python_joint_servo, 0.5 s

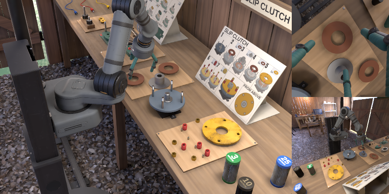R joints 31 -69 23 119 28 35 -7, 437 223 84, -1 37 -93, -9 93 37, 124. Torso joints 749. Base. Camera -142 -1132 1027, 33 72 -60, 91 -42 -1
arm.servo_j([0.539, -1.208, 0.396, 2.082, 0.484, 0.606, -0.114])
arm.gripper.move(0.124)
torso.move(0.749)
base.move(0.000, 0.000, 0.000)

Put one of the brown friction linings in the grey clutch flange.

arm.servo_j([0.291, -1.117, 0.486, 2.020, 0.043, 0.644, 0.119])
